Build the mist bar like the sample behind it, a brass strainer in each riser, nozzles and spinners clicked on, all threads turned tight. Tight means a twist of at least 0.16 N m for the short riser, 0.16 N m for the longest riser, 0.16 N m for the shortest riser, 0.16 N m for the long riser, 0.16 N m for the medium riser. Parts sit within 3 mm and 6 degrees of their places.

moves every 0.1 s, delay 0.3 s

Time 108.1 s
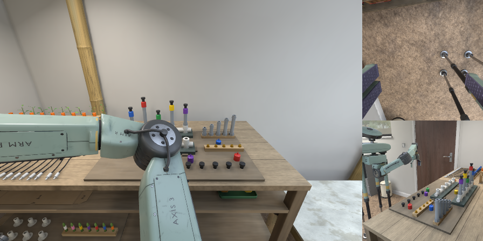C523 R405589292500600500599500486120e486551326 E508523

hold
R504500500
R511500500
R524500501
R539500502
R553500502500501500500
R564500502
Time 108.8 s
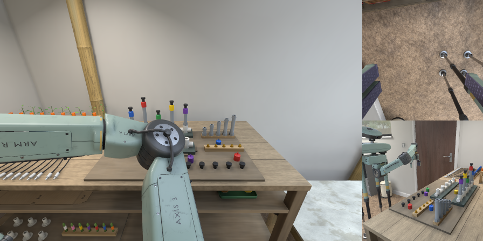C523 R409589292500600500599500486120e488551326 E508523

R568499502500501499500
R569499502500502499500
R572500502e574510486
R572500502499502499500e578507475
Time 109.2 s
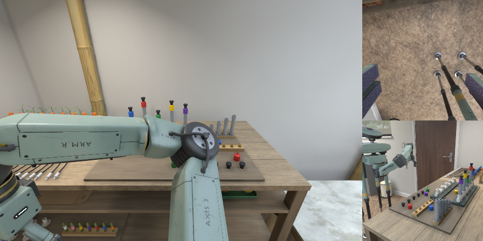C523 R431589293499600500599501485120e507554329 E508523

R572500502e581505463
R570500502499502498500e580502450
R570500502500502498500e581499433
R571499502500502499500e577500417
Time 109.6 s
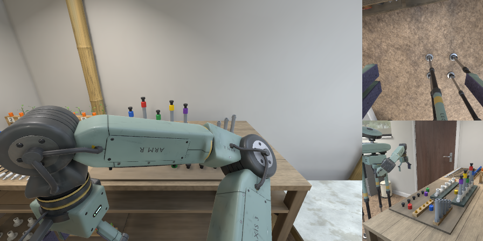C523 R460589294499600500598501482120e537558323 E508523

R570499502499502499500e566504408
R570500502499502499500e552507403
R572500502499502499500e539509399
R571499501500502499500e524507402
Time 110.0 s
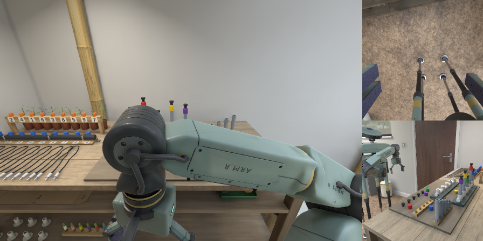C523 R489589295499600501598501480120e571560297 E508523

R570499502500502499500e510503407
R570499502e499499414
R572500502500502498500e489492420
R570499502e482485432
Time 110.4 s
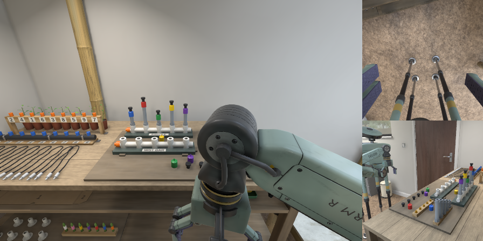C523 R518589296499600500597501477120e589565257 E508523

R570499502500502499500e477479444
R571499502e483488463
R569499502e494502481
R561500502501501498500e496501490
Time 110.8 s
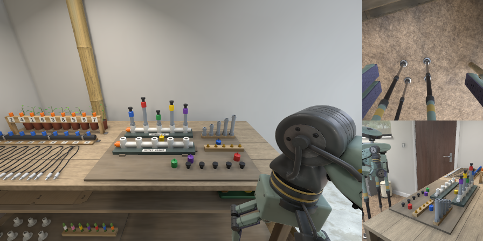C523 R547589297499600500597501475120e586562224 E508523

R550500502e494493493
R537500501e496494497
R525500502500500499500e500499501
R515501502
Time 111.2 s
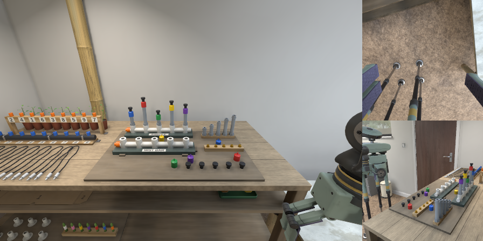C523 R576589298499600500596501473120e581560213 E508523

R509500501
hold
hold
hold
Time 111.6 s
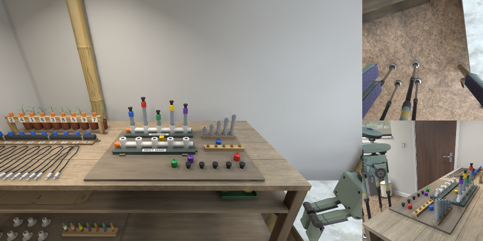C523 R583589298499600500596500473120e581560213 E508523

R500497500
R500490500e499490500
R500482500e500482500
R500478500e500477500
R500481500e500479499
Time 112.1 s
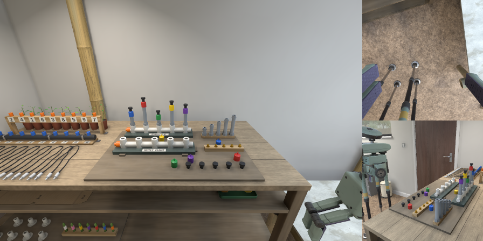C523 R584588298500600500596500473120e581560214 E508523

R500487500e500485499
hold
hold
hold
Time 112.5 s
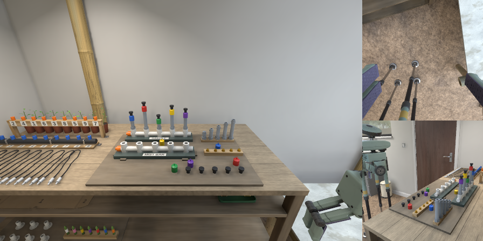C523 R584588298500600500596500473120e581559214 E508523

hold
hold
B505499501
B515498503
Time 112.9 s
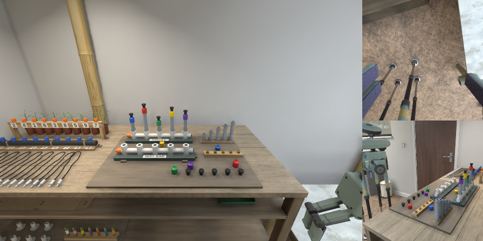C523 R584589298500600500596500473120e581559213 E508523

B528497507
B540496510
B550495512
B557495513
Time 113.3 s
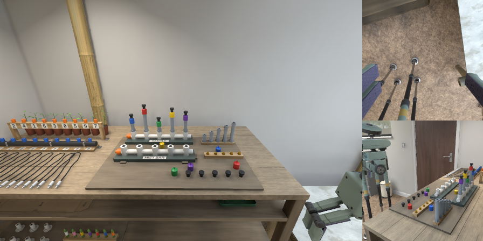C523 R584588298500600500596500473120e581560212 E508523

B564494515
B567494516
B567494516
B564494515
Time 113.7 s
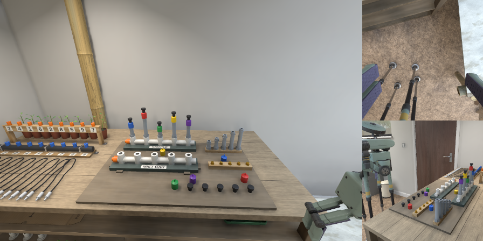C523 R584588298500600500596500473120e580560210 E508523

B561494514
R500501501 B553495513
B543496511
B532497508
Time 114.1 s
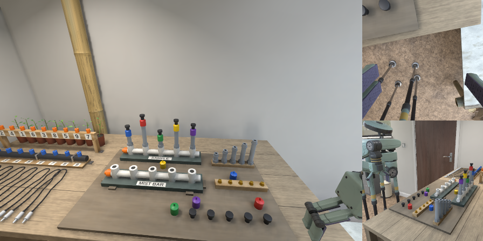C523 R584588298500600500596500473120e580559210 E508523

B520498504
B508499502
hold
hold
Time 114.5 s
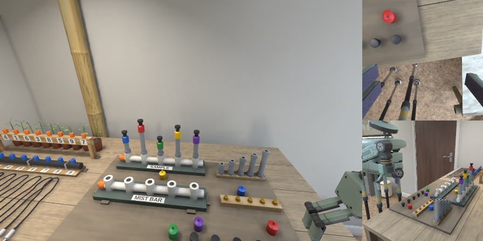C523 R583589298500600500596500473120e581559212 E508523

hold
hold
hold
hold
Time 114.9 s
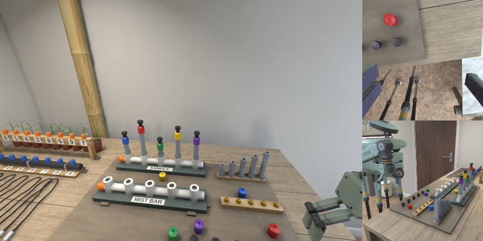C523 R584589298500600500596500473120e581559214 E508523

E494509
E482528
E469548
E466553
E475538
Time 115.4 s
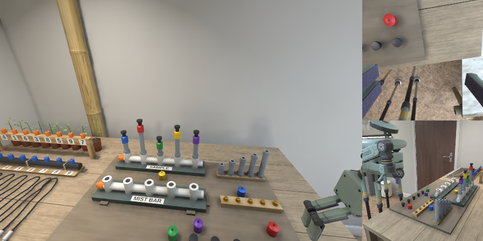C524 R583588299500600500597500474120e581559214 E508524

hold
hold
hold
hold
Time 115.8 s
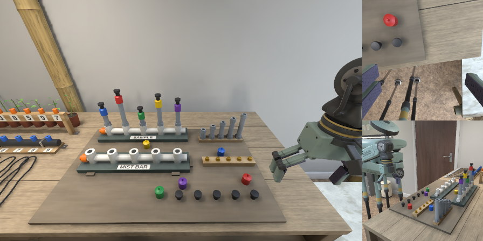C535 R574584309500600500599500486120e582555224 E501535

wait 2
R493500500
R485499501
R470498502500499500500
R457497503500498500500e497488508
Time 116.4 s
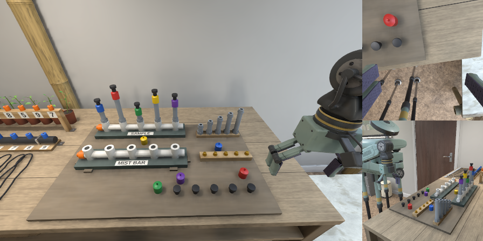C536 R573584309500600500599500487120e582555225 E500535

R443497504500498500500e498487515
R436496504500498500500e501490524
R432496504500497501500e504495536
R431496505500496501500e504496545
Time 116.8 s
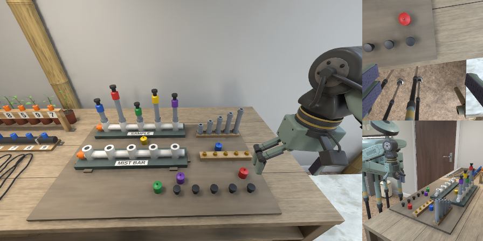C536 R561583310500600500599500488120e582552227 E500535

R431497505500496501500e502499556
R431497504500496501500e497497562
R431496504500496501500e490493565
R433495505500497501500e484493568
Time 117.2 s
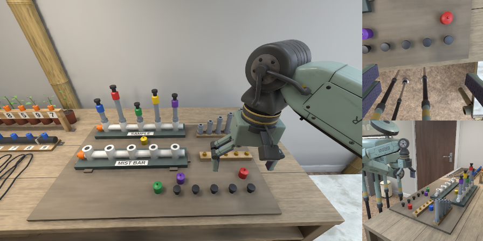C536 R530582312501600500600499493120e582548247 E500535

R438496504500497501500e478488559
R445497504
R459498503500499501500e479488534
R470498502500499502500e485500532
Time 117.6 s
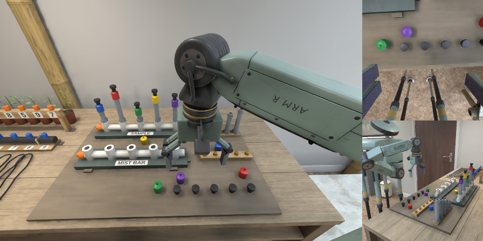C536 R502580314501600500600499498120e576544273 E500535

R481499502e491503522
R489499501
R495499500
R498500500
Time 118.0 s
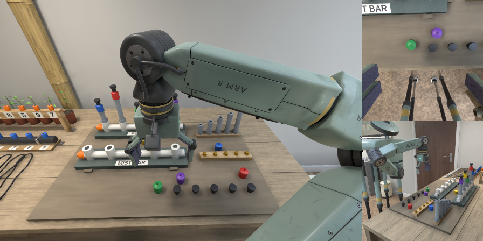C536 R488579314501600500600499500120e569541284 E500535

hold
hold
R503498506500500500460
R507497514500502500460
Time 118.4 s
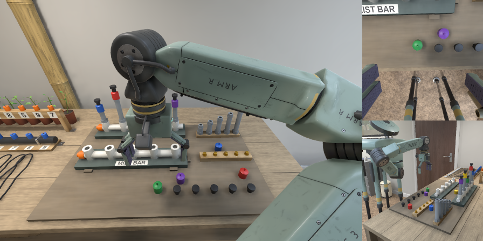C536 R485579315500600500600500500120e568541286 E500535

R514498527500509500460
R520500539500516500460
R527502551500527500460e501506505
R531504559500536500460e499506508
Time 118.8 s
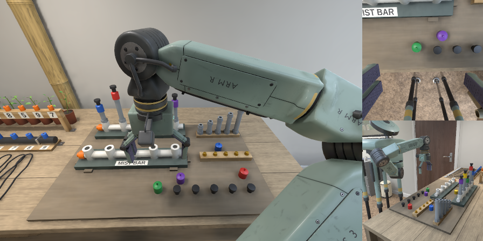C536 R486578318500600500600500498112e568541287 E500535

R532506563500544499460e495502509
R532507563501547499460e493505515
R532507563501549499463e491504517
R532509561501548499500
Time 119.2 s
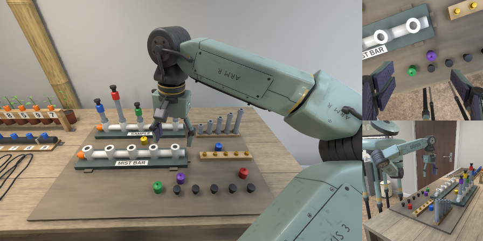C536 R496579337499600499593500464081e568543288 E500535

R532513561502545499500
R530517559502540499500
R526524552501530499500
R521528543501521499500
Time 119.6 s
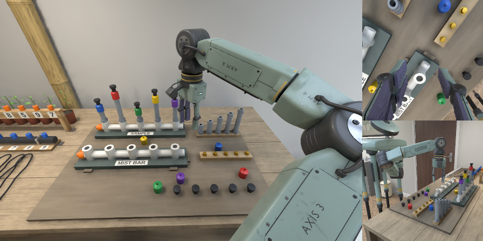C536 R511583366500600498542499409040e562544297 E500535

R514529528502512499500
R507525514
R502518505
R500511501
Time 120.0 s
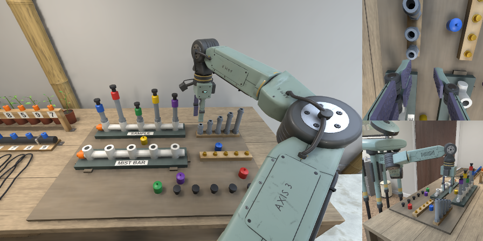C536 R520591384500600498507498400035e558548305 E500535

R500505500
hold
hold
R500506500
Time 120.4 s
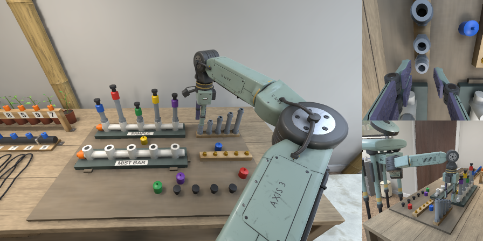C536 R522599388500600500503500400035e559552306 E500535

R500512501500500501500
R500514501
R500512500
hold
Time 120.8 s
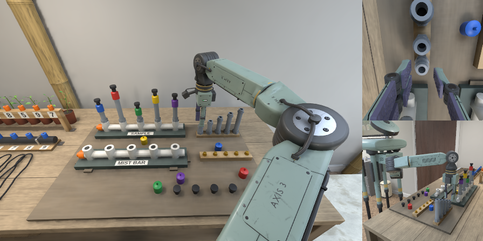C536 R522602388500600500503500400035e560553306 E500535

R501502500
hold
R500500500500500500480
R500500500
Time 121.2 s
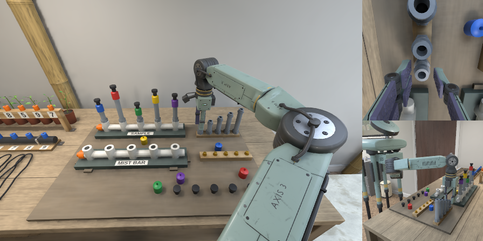C536 R522605388500600500503500400035e560554306 E500535

hold
hold
hold
hold
hold
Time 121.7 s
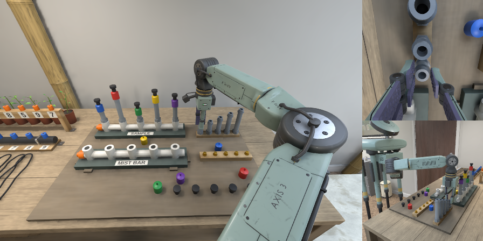C536 R522605388500600500503500400021e561554306 E500535

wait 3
R500494500
R500487500
R499475499500497500500
R495466497500493500500
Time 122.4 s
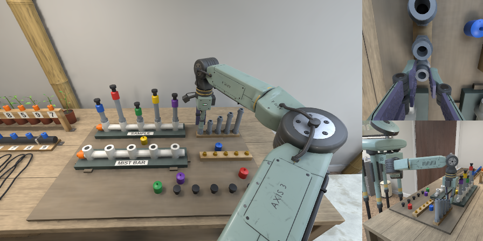C536 R522605388500600500503500400019e561554306 E500535

R484459492500482499500
R472459486500471499500
R461467480500461500500
R456479477499456500500
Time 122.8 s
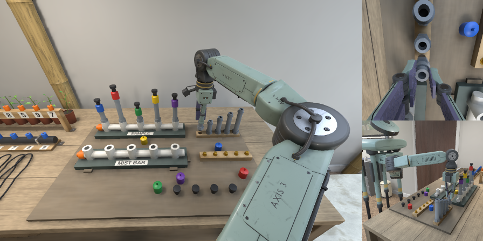C536 R522596387499600500507500400019e559551306 E500535

R455490476499454500500
R455495476499453500500
R457499477499453500500e493504509
R457502478499453501500e491505511
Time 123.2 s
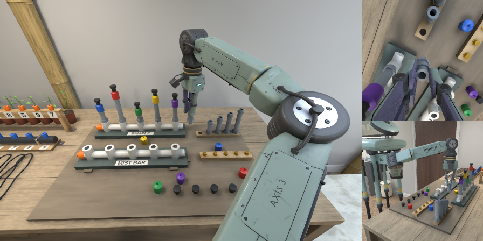C536 R507582380500600500555500416019e555546307 E500535

R455503477500453501500
R454504476500454500500
R450504473500454500500
R448505472499457500500
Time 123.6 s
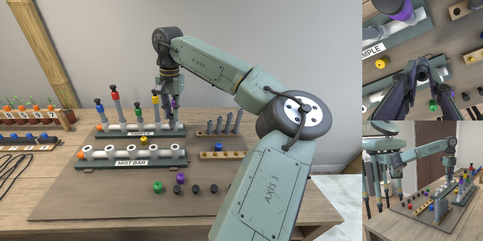C536 R489582370500600500596500471019e551547311 E500535

R451505474499467500500
R457505478499478501500
R469505484500490501500
R478505488
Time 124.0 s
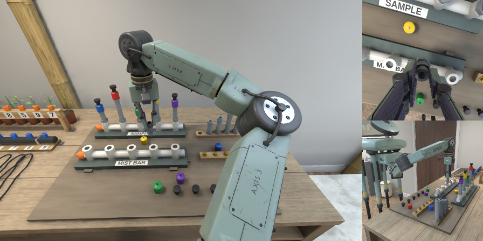C536 R469583359501600500594499534019e544551318 E500535

R488506494
R495506498
R500504500
hold
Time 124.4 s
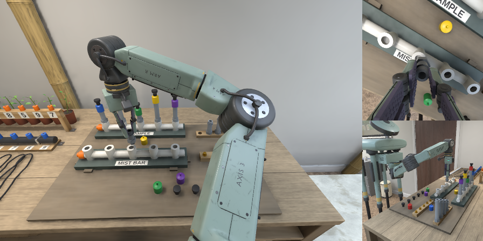C536 R454585351500600500585500553019e535552323 E500535

hold
hold
R501503500
R502506500
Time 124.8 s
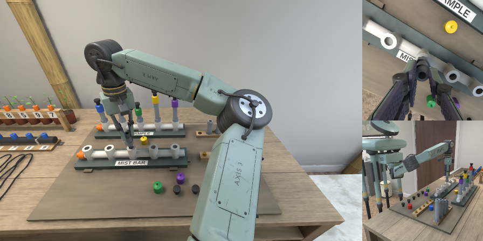C536 R453587351500600500585500553019e535552323 E500535

R501508500
R500508500
R500507500
R500505500
hold
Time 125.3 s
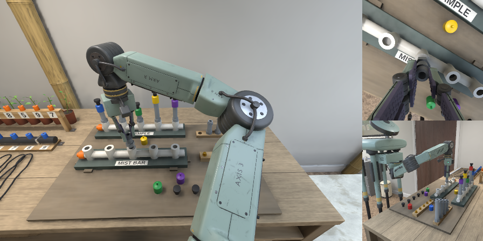C536 R453589351500600500585500552019e536553323 E500535

R500502500
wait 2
R500502500500525500500
R500502500500549500500e502481490
R500502500500561500500
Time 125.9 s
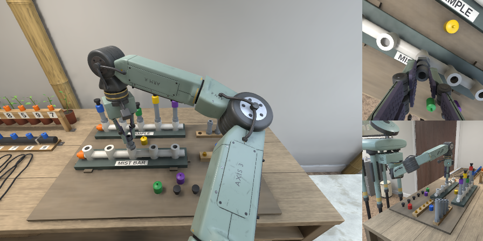C536 R453591351500600500585500552019e536554324 E500535

R500502500500564500500e500489494
R500502500500562500500e500500500
R500502500500563500500e500501501
R500502500500562500500e500502501
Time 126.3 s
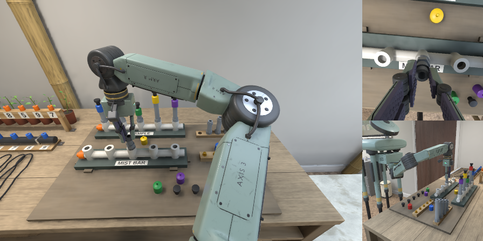C536 R453591351500600500600500499019e537548320 E500535

R500502500500561500500e500499499
R500502500500563500500e500502501
R500502500500562500500e500500500
R500502500500563500500e500501501
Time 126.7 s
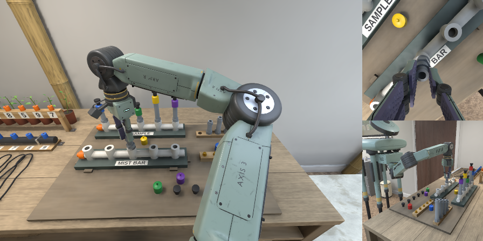C536 R453591351500600500563500422019e537548320 E500535

R500502500500563500500e500502501
R500502500500563500500e501500500
R500502500500563500500e501499499
R500502500500562500500e501497498
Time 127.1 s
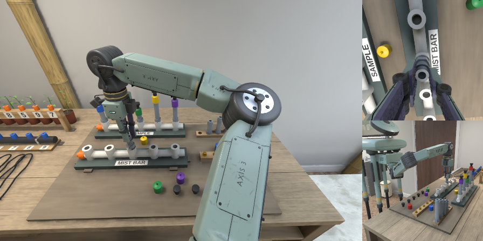C536 R453591351500600500480500402019e536548320 E500535

R500502500500563500500e500501500
R500502500500563500500e501499499
R500502500500562500500e501502501
R500502500500563500500e501502501
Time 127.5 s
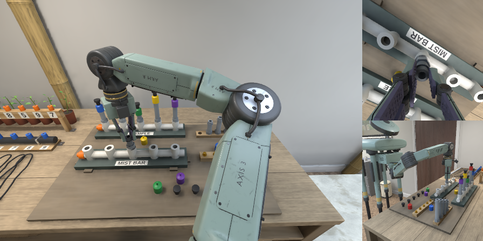C536 R453591351500600500411500455019e536547320 E500535

R500502500500562500500e501501500
R500502500500563500500e501502500
R500502500500559500510e501500499
R500502500500537500500
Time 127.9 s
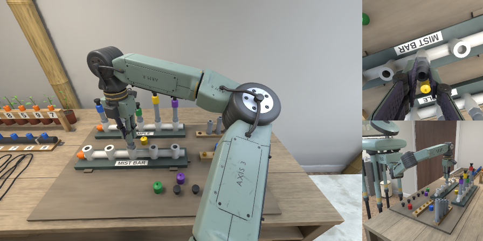C536 R453591351500600500409500541019e536548320 E500535

R500501500500515500500
hold
R500500500500496500500
R500499500500475500500
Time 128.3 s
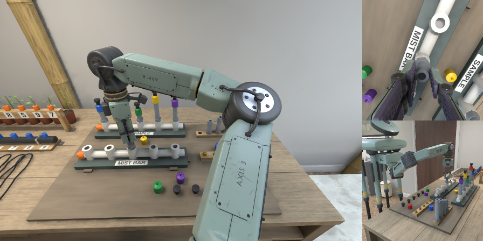C536 R453591351500600500462500592025e536547320 E500535

R500499499500453500500
R500499500500441500500e499523512
R500500500500438500500
R499500500500438500500e497516508
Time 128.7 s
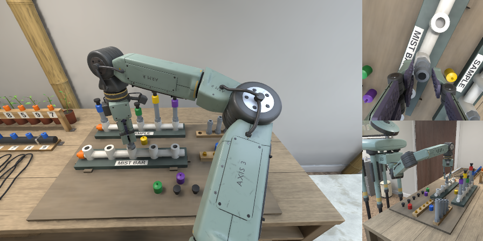C536 R453591351500600500452500588029e536548320 E500535

R499500499500437500500e498506503
R500500500500438500500e501497498
R500500500500438500500e501499499
R501500500500439500500e501498499
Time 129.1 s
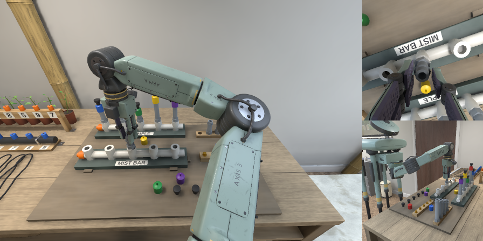C536 R453591351500600500402500520029e536556324 E500535

R500500500500437500500e500502501
R501500500500437500500e501499499
R500501499500438500500e500502501
R500500500500438500500e500498499
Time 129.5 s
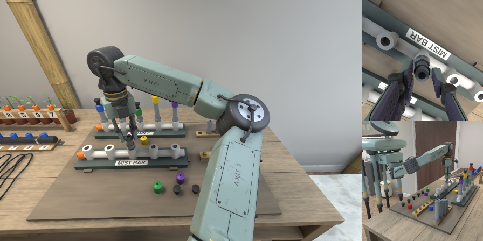C536 R453591351500600500422500437029e536556324 E500535

R500500500500437500500e499502501
R501500500500439500500e501499499
R500500500500438500500e500502501
R500500500500438500500e500499500
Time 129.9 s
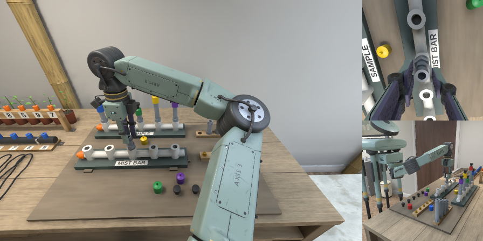C536 R453591351500600500501500400029e536556324 E500535

R500500500500439500500e499502501
R501500501500439500500e500498499
R500500501500438500500e499502501
R500500501500438500500e499498500
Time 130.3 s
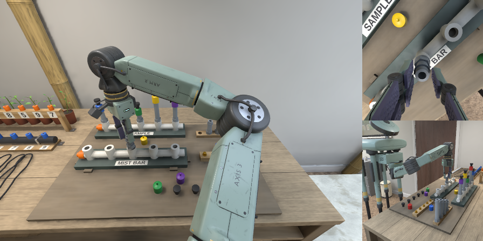C536 R453591351500600500585500447029e536556324 E500535

R500500500500442500486e500502501
R500500500500462500500
R500500500500485500500
R500500500
